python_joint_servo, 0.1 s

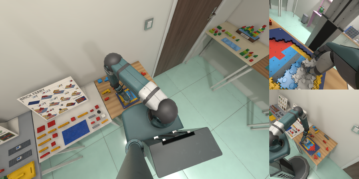R joints -30 77 95 48 -166, 338 134 45, 4 -15 -99, -95 -32 1, 38, tips 17 18 125, 21 72 126, 4 71 126. Torso joints 825. Base. Camera -2 157 994, 40 -11 -91, -27 -96 0
arm.servo_j([-0.522, 1.336, 1.650, 0.830, -2.891])
arm.gripper.move(0.038)
arm.move_thumb(0.017, 0.018, 0.125)
arm.move_index(0.021, 0.072, 0.126)
arm.move_middle(0.004, 0.071, 0.126)
torso.move(0.825)
base.move(0.000, 0.000, 0.000)

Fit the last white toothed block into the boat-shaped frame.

arm.servo_j([-0.522, 1.348, 1.637, 0.831, -2.891])
arm.gripper.move(0.024)
arm.move_thumb(0.016, 0.024, 0.124)
arm.move_index(0.021, 0.071, 0.125)
arm.move_middle(0.005, 0.062, 0.124)
